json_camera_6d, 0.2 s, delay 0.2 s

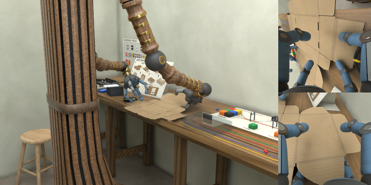R 312 33 2083, -25 18 95, 91 37 17, 110, tips 0 -65 179, 64 0 179, 0 65 179, -65 0 179. L -5 26 2206, 40 79 -47, -84 52 15, 100, tips 0 60 179, 59 0 179, 0 -60 179, -59 0 179. Base. Camera 594, -1 -97 -23
{"right": {"position": [0.312, 0.033, 2.083], "rotation": [0.322, -0.912, 0.255, 0.912, 0.371, 0.174], "gripper": 0.110, "thumb": [0.000, -0.065, 0.179], "index": [0.064, 0.000, 0.179], "middle": [0.000, 0.065, 0.179], "ring": [-0.065, 0.000, 0.179]}, "left": {"position": [-0.005, 0.026, 2.206], "rotation": [-0.358, -0.334, -0.872, -0.842, 0.520, 0.146], "gripper": 0.100, "thumb": [0.000, 0.060, 0.179], "index": [0.059, 0.000, 0.179], "middle": [0.000, -0.060, 0.179], "ring": [-0.059, 0.000, 0.179]}, "base": [0.000, 0.000, 0.000]}

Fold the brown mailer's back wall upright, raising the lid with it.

{"right": {"position": [0.312, 0.033, 2.083], "rotation": [0.322, -0.912, 0.254, 0.912, 0.371, 0.175], "gripper": 0.110, "thumb": [0.000, -0.065, 0.179], "index": [0.065, 0.000, 0.179], "middle": [0.000, 0.064, 0.179], "ring": [-0.065, 0.000, 0.179]}, "left": {"position": [-0.005, 0.039, 2.208], "rotation": [-0.357, -0.327, -0.875, -0.842, 0.518, 0.151], "gripper": 0.100, "thumb": [0.000, 0.060, 0.179], "index": [0.060, 0.000, 0.179], "middle": [0.000, -0.060, 0.179], "ring": [-0.060, 0.000, 0.179]}, "base": [0.000, 0.000, 0.000]}
